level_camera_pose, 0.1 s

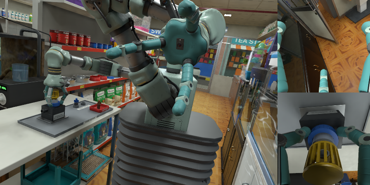R -398 333 921, 0 100 0, -84 0 -55, 56, tips 0 -37 147, 31 18 147, -31 18 147. L 28 14 278, -51 34 -79, -84 0 54, 142, tips 0 82 147, 71 -41 147, -71 -41 147. Base. Camera 433, 3 23 97, 99 -14 0
R401583480500600500416500445056t500500500i500500500m500500500 L507504319449534421416500554142t500500500i500500500m500500500 B500500500

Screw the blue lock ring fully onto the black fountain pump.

R400583480500600500437500423063t500497500i504502500m496503500
